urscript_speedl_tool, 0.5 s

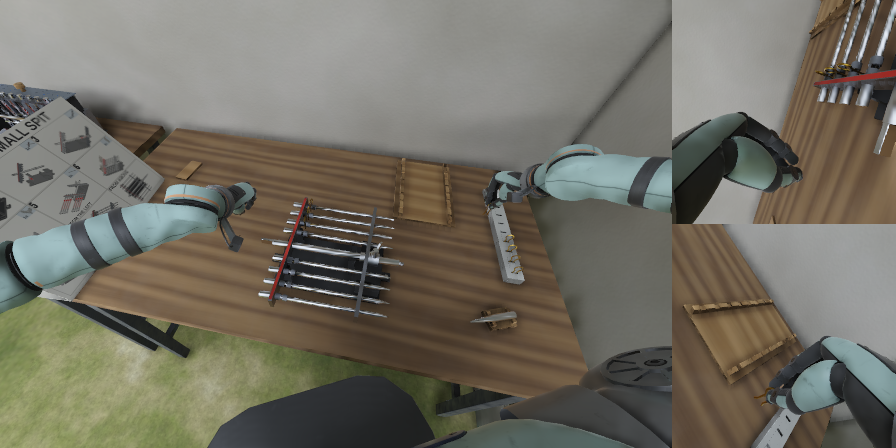R 381 465 443, 0 100 0, -9 0 100, 0, tips 13 34 105, 17 45 105, 3 44 105. L -203 468 420, -24 91 34, -49 19 -85, 3, tips 13 -32 105, 18 -47 105, 3 -47 105. Base. Camera 613, 2 78 63, 100 -2 0

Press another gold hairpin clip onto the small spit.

speedl(in_tool([0.236, 0.002, 0.000, 0.00, 0.01, -0.68]), a=5) # right
rq_move(255) # right
set_thumb([-0.002, 0.001, 0.000]) # right
set_index([0.000, 0.000, 0.000]) # right
set_middle([0.000, 0.000, 0.000]) # right
speedl(in_tool([0.000, 0.000, 0.000, 0.00, 0.00, 0.00]), a=5) # left
rq_move(245) # left
set_thumb([0.000, 0.000, 0.000]) # left
set_index([0.000, 0.000, 0.000]) # left
set_middle([0.000, 0.000, 0.000]) # left
set_base([0.000, 0.000, 0.000])
